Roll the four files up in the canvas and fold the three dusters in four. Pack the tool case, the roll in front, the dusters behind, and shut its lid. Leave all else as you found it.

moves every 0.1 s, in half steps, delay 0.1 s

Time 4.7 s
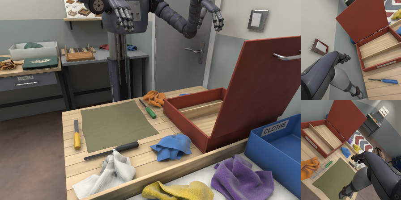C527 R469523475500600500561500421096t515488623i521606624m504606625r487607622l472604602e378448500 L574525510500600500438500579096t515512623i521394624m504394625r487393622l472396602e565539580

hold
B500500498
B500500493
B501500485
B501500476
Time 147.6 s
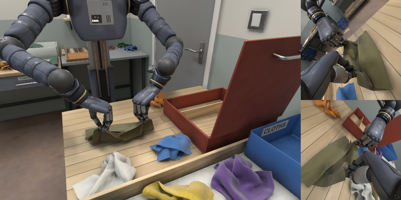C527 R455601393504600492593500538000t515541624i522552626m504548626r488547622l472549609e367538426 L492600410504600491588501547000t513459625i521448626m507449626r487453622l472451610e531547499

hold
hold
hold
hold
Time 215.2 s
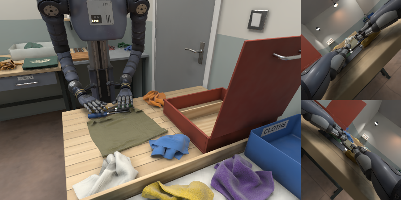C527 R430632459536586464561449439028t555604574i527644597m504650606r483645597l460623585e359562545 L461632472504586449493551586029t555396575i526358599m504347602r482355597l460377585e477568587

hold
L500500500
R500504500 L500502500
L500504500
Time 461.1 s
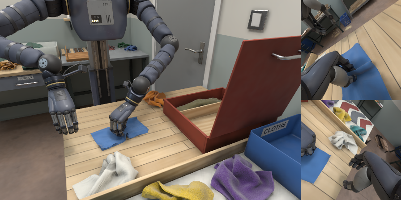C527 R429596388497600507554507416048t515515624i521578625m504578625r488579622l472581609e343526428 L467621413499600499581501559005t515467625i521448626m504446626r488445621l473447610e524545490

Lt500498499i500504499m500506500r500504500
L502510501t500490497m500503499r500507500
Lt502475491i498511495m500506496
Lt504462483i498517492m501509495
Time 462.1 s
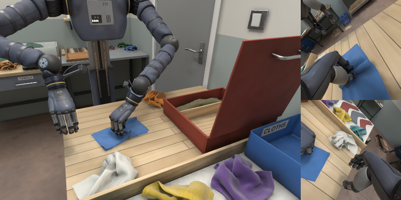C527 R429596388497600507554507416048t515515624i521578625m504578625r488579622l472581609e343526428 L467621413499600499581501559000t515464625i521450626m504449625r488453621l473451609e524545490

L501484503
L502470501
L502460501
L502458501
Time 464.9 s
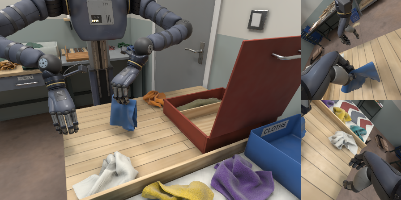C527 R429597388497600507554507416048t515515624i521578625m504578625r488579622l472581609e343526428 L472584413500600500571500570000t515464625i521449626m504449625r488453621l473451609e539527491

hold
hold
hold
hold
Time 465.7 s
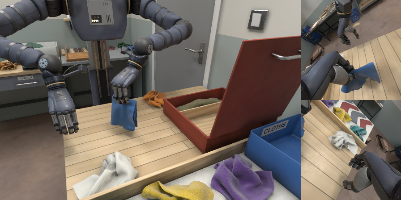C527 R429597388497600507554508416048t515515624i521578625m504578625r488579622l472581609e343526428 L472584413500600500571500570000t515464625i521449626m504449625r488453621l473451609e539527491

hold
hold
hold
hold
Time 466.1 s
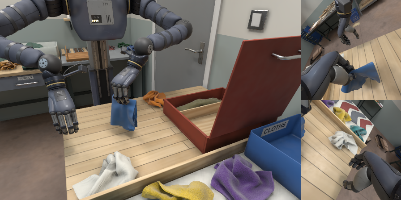C527 R429597388497600507554508416048t515515624i521578625m504578625r488579622l472581609e343526428 L472584413500600500571500570000t515464625i521449626m504449625r488453621l473451609e539527491

hold
hold
hold
hold
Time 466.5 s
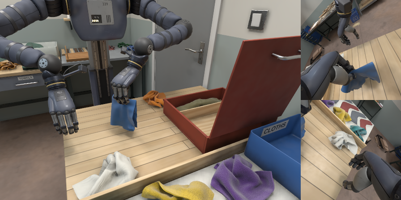C527 R429597388497600507554508416048t515515624i521578625m504578625r488579622l472581609e343526428 L472584413500600500571500570000t515464625i521449626m504449625r488453621l473451609e539527491

L511492501500496500500
L526482502497492501500
L541470504497488501500
L550464504496484503500
L555462502496482503500
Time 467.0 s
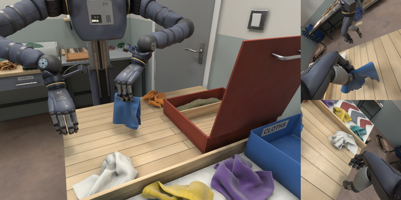C527 R429597388497600507554508416048t515515624i521578625m504578625r488579622l472581609e343526428 L478579414499600499566501575000t515463625i521449626m504449625r488453621l473451609e544524496

L554462504497482501500e532476530
L556464505499482502500e530474529
L557468503498482504500
L561474505496482503500
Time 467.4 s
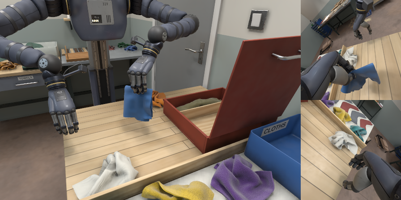C527 R429597388497600507554508416048t515515624i521578625m504578625r488579622l472581609e343526428 L490571414498600497555504583000t515463625i521449626m504449625r488453621l473451609e550520503

L563478504497482501500
L565486505497482501500
L565490505496482500500
L565496505496482500500
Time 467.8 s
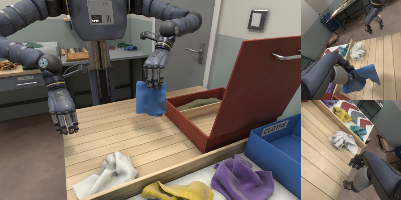C527 R429597388497600507554508416048t515515624i521578625m504578625r488579622l472581609e343526428 L504567415497600494543507590000t515463625i521449626m504449625r488453621l473451609e555518511

L567500506498484499500
L567502506498484499500
L565498505496482500500
L567498506496482500500e514488530
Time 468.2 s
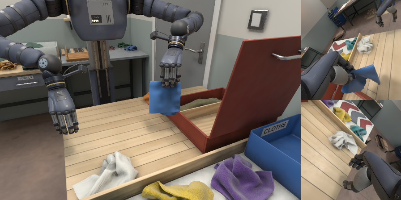C527 R429597388497600507554508416048t515515624i521578625m504578625r488579622l472581609e343526428 L518567416499600491532509594000t515463625i521449626m504449625r488453621l473451609e558518518

L567500506496482500500
L567500506496482500500
L567500506497484501500
L565500505497484501500
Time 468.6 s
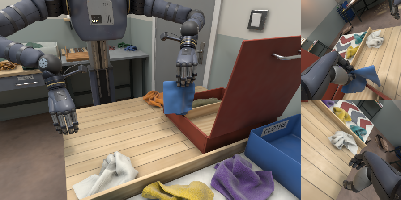C527 R429597388497600507554508416048t515515624i521578625m504578625r488579622l472581609e343526428 L533567418500599488519512598000t515463625i521449626m504449626r488453621l473451609e560516524

L565500505496482498500
L567500506496482498500
L565500505496482500500
L567500506496482500500
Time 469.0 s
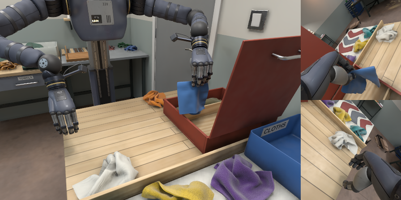C527 R429597388497600507554507416048t515515624i521578625m504578625r488579622l472581609e343526428 L549567419502599485504515599000t515463625i521449626m504449626r488453621l473451609e561516529

L565500505496484500500
L567500506497484501500
L567500506497482501500
L565500505496482498500e503490506
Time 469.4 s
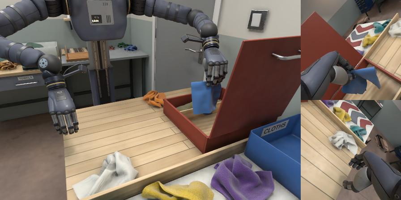C527 R429597388497600507554507416048t515515624i521578625m504578625r488579622l472581609e343526428 L563567420503598483492517598000t515463625i521449626m504448626r488453621l473451609e562516532

L565500505496482498500e503492508
L565498505496482500500
L567500506496482500500
L567500506496482500500
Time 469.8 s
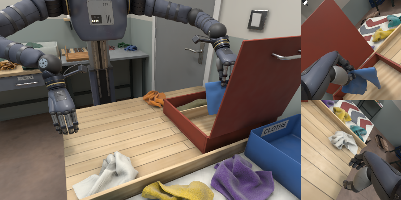C527 R429597388497600507554508416048t515515624i521578625m504578625r488579622l472581609e343526428 L578567421506598480479520596000t514463625i521449626m504448626r488453621l473451609e562515533

L565500505497482501500
L565500505497484501500
L565500505496484498500
L565502505496482498500
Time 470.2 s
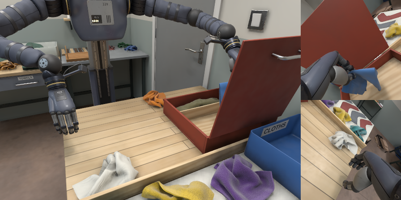C527 R429597388497600507554507416048t515515624i521578625m504578625r488579622l472581609e343526428 L592567422508597479467523592000t514463625i521449626m504448626r488453621l473451609e562515532

L564504502496482500500
L564512500496488500500
L561522496496494498500
L555534495
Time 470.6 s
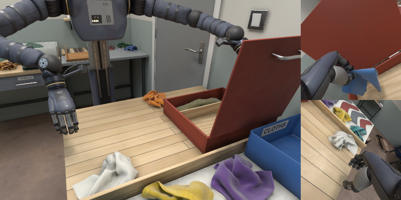C527 R429596388497600507554507416048t515515624i521578625m504578625r488579622l472581609e343526428 L606570422510597477459525588000t514463625i521449626m504448626r488453621l473451609e560518527

L547542493
L532552494
L518558496
L507552499
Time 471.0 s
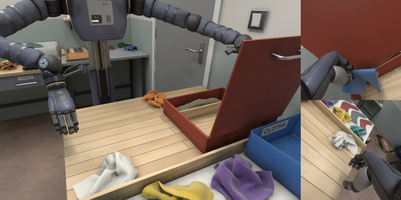C527 R429597388497600507553507416048t515515624i521578625m504578625r488579622l472581609e343526428 L613579421511597477459525588000t514463625i521449626m504448626r488453621l473451609e556523518

L502538501503500499500
L502518501
hold
L500500500500498500500
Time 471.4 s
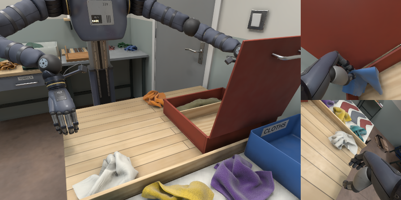C527 R429597388497600507554508416048t515515624i521578625m504578625r488579622l472581609e343526428 L614586421511597478459524588000t514463625i521449626m504448626r488453621l473451609e554526516

L500498500
hold
hold
hold
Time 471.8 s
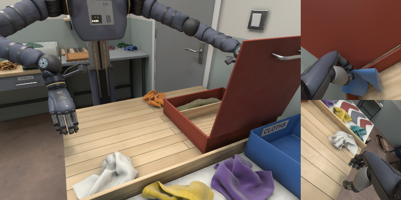C527 R429597388497600507554508416048t515515624i521578625m504578625r488579622l472581609e343526428 L614586421511597478458524588000t514463625i521449626m504448626r488453621l473451609e554526516

hold
hold
hold
hold
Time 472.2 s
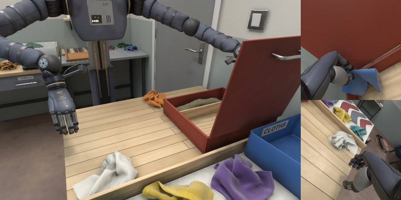C527 R429597388497600507554507416048t515515624i521578625m504578625r488579622l472581609e343526428 L614586421511597478458524588000t514463625i521449626m504448626r488453621l473451609e554526516

hold
hold
hold
hold
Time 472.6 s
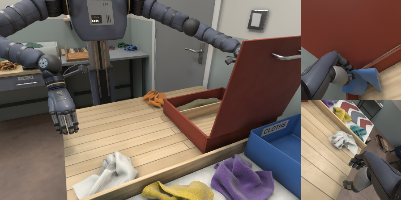C527 R429597388497600507554508416048t515515624i521578625m504578625r488579622l472581609e343526428 L614586421511597478458524588000t514463625i521449626m504448626r488453621l473451609e554526516

hold
hold
hold
hold
hold
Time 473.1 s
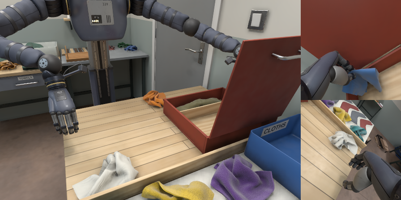C527 R429597388497600507554508416048t515515624i521578625m504578625r488579622l472581609e343526428 L614586421511597478458524588000t514463625i521449626m504448626r488453621l473451609e554526516

hold
L500502496496500500500
L502506492494500499500
L501512498495500497500
L496518507495500497500
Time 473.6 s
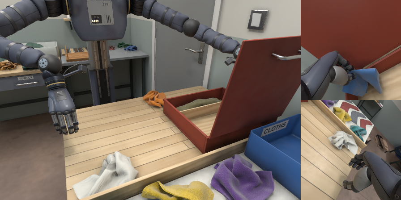C527 R429597388497600507554507416048t515515624i521578625m504578625r488579622l472581609e343526428 L614587420511596475459527587000t514463625i521449626m504448626r488453621l473451609e553528515

L493520517496500498500
L492520520e508502527
L491518522502500501500
L490518519
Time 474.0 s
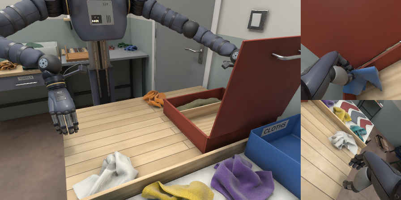C527 R429596388497600507554507416048t515515624i521578625m504578625r488579622l472581609e343526428 L613591424513596474459529586000t514463625i521449626m504448626r488453621l473451609e555529520

L490520519504500502500
L490520519505500503500
L491520522
L491520522504500502500
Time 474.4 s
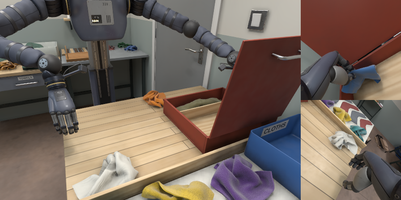C527 R429597388497600507553508416048t515515624i521578625m504578625r488579622l472581609e343526428 L610595428511597477458526587000t514463625i521449626m504448626r488453621l473451609e556529525

L492520520504500502500
L492520520504500502500
L489520521504500502500
L490518519504502502500
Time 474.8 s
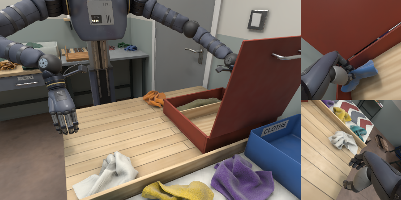C527 R429597388497600507554508416048t515515624i521578625m504578625r488579622l472581609e343526428 L608600433510597479458523588000t514463625i521449626m504448626r488453621l473451609e557530528

L492518520505500503500
L492520520
L492520520504500502500
L490520519504500502500
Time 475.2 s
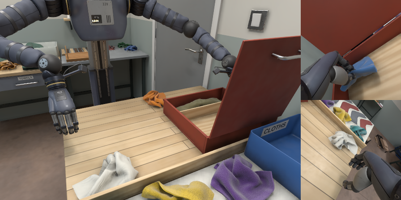C527 R429597388497600507554508416048t515515624i521578625m504578625r488579622l472581609e343526428 L606605438508598482458520589000t514463625i521449626m504448626r488453621l473451609e557530531

L490518519505500503500
L491520522508500502500
L492518520510500503500
L491520518511500506500
